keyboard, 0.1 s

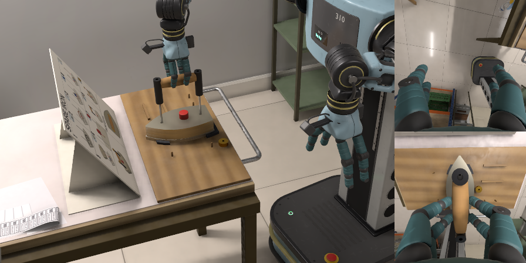R -106 862 1403, 0 100 0, -28 0 96, 25, tips 19 -20 130, 19 21 131, -19 21 131, -19 -20 131. L 239 779 919, 0 100 0, -44 0 90, 112, tips 19 66 131, 19 -66 131, -19 -66 131, -19 66 131. Base. Camera 1057, -4 60 80, 100 6 0

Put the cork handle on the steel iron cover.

R> f12 x15
